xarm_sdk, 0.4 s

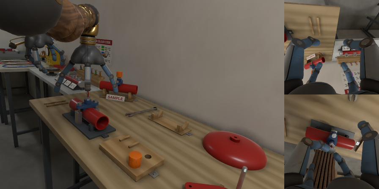R 531 45 1034, 0 0 -100, -47 -88 0, 22, tips 0 -21 162, 115 0 177, 0 20 162, -116 0 177. L 499 406 1087, 39 15 -91, -70 69 -19, 110, tips 0 65 179, 64 0 179, 0 -65 179, -65 0 178. Base. Camera 199 -593 1238, 69 67 -29, 71 -69 9
right.set_servo_cartesian([530.9, 44.9, 1033.7, 179.8, 0.1, -28.0])
right.set_gripper_position(95)
right.move_thumb(0.0, -21.4, 162.1)
right.move_index(115.4, 0.1, 177.0)
right.move_middle(0.2, 20.1, 162.4)
right.move_ring(-115.9, -0.1, 176.9)
left.set_servo_cartesian([499.3, 405.9, 1086.5, -168.1, 22.0, -129.9])
left.set_gripper_position(477)
left.move_thumb(0.0, 64.6, 178.8)
left.move_index(64.4, 0.2, 178.6)
left.move_middle(0.0, -64.6, 178.6)
left.move_ring(-64.6, 0.3, 178.5)
base.move(0.0, 0.0, 0.0)

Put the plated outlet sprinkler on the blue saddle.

right.set_servo_cartesian([532.0, 46.0, 1033.9, 179.8, 0.0, -36.1])
right.set_gripper_position(31)
right.move_thumb(0.0, -15.4, 158.2)
right.move_index(115.2, 0.1, 177.1)
right.move_middle(0.1, 10.2, 155.5)
right.move_ring(-115.5, -0.1, 177.1)
left.set_servo_cartesian([499.6, 405.4, 1086.6, -168.2, 22.0, -129.9])
left.set_gripper_position(479)
left.move_thumb(0.0, 64.4, 178.7)
left.move_index(64.5, 0.2, 178.6)
left.move_middle(0.0, -64.9, 178.6)
left.move_ring(-64.9, 0.3, 178.5)
base.move(-0.2, 0.0, 0.0)
